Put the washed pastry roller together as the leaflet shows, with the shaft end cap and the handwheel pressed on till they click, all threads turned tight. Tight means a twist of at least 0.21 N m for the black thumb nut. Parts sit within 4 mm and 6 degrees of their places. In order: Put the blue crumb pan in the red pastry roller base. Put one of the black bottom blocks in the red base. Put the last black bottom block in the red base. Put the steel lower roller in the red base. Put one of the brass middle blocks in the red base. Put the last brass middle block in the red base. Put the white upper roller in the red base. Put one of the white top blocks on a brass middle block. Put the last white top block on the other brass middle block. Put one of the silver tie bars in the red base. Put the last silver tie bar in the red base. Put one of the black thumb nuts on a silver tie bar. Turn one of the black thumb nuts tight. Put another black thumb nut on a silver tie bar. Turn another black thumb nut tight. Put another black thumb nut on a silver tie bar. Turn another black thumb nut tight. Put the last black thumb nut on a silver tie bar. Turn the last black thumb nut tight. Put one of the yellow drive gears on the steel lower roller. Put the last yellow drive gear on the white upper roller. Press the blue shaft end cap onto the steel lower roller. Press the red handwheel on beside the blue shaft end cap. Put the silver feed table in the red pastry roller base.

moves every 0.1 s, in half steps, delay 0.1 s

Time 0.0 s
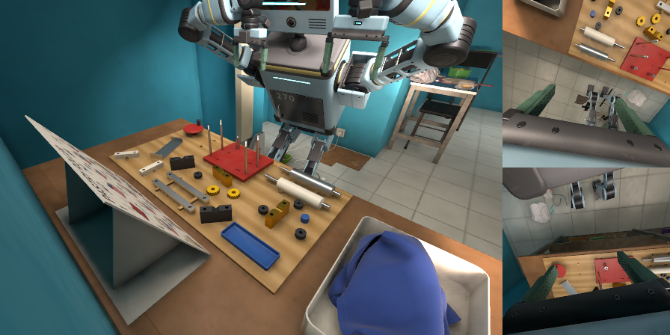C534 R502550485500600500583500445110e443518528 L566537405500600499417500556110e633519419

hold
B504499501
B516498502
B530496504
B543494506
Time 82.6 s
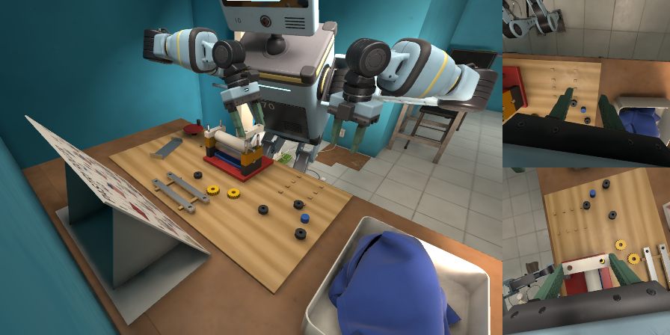C534 R505579406530591472434499425079e426531467 L565577381501600499561499421048e638543394

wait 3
R500502500
R498506499499500497500
R498508499
R498510499
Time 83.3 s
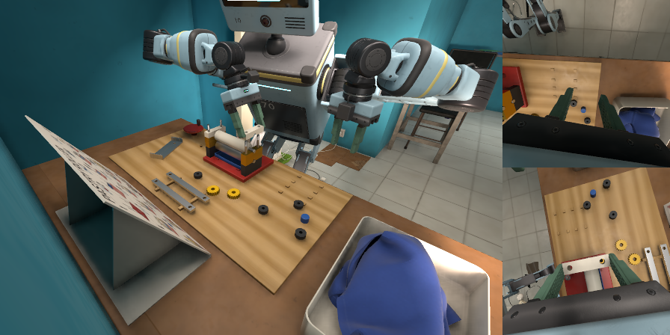C534 R504580406532591472434500425079e426532467 L565577381500600499561499421048e638543394

R500510500
R500510500
R500510500
R500512500
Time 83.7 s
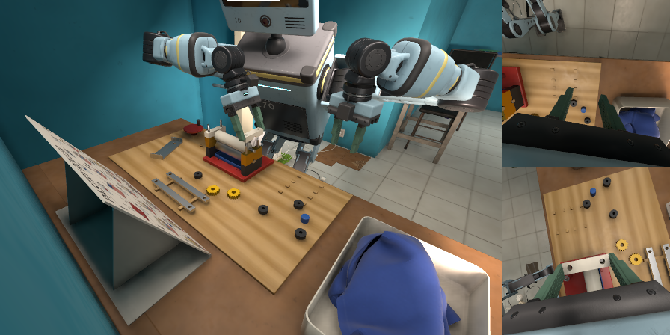C534 R504582406531591472434500425079e425533467 L565577381500600499561499421048e638543394

R500512500
R500510500
R500510500
R500510500
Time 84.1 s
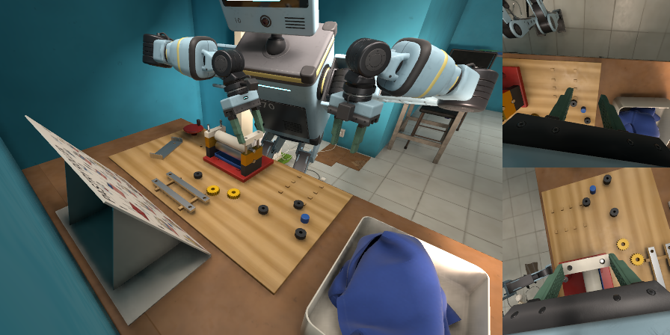C534 R504585406531591471434499425079e425535467 L565577381500600499561499421048e638543394

R500510500
R500510500
R500512500
R500512500
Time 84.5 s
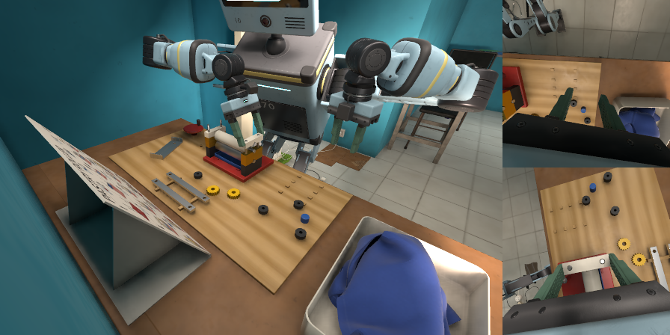C534 R504587406532591472434500425079e425536466 L565577381500600499561499421048e638543394

R500510500
R500510500
R500510500
R500510500
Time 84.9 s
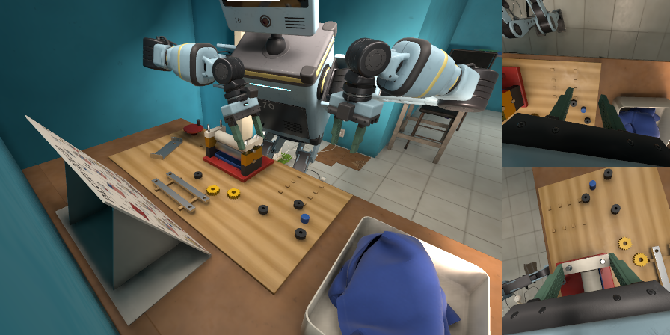C534 R504589406531591472434499425079e425537466 L565577381500600499561499421048e638543394

R500512500
R500512500
R500510500
R500508500
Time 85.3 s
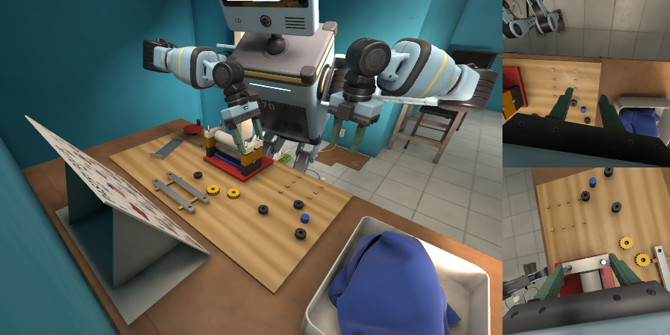C534 R504592406531591471434500425079e425538466 L565577381500600499561499421048e638543394

R500506500
hold
hold
R500502500500500500513 L500500500500500500482
hold
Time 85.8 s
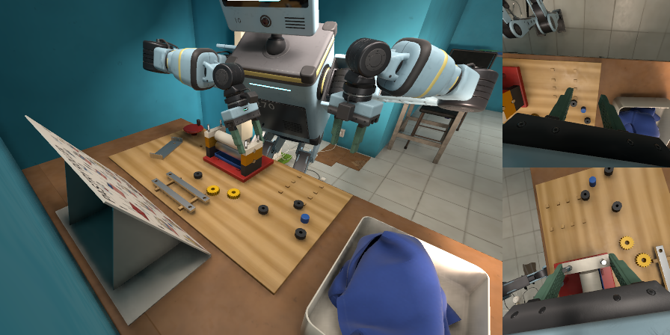C534 R504592406531590471434499425079e425539466 L565577381500600499561499421047e638543394

hold
hold
R499496502 L494502499500498500500
R499488502 L485504500500494500500
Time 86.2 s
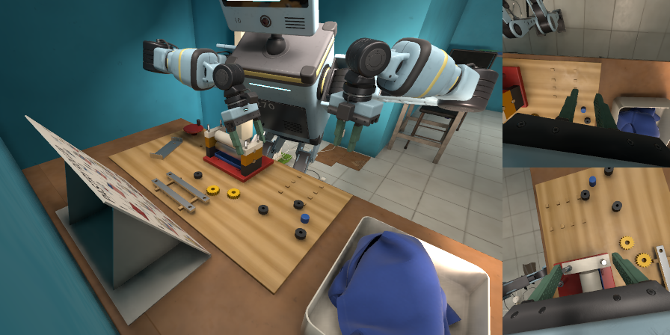C534 R504592406531590471434499425092e425539466 L564578381500600499562499421030e638543393

R491478507502502501500 L468508499500484500500
R478468516504508502500 L446512498500472500500
R459464530506518501500e474468539 L422518499500462500500
R436466546510528502500 L403524497500452500500
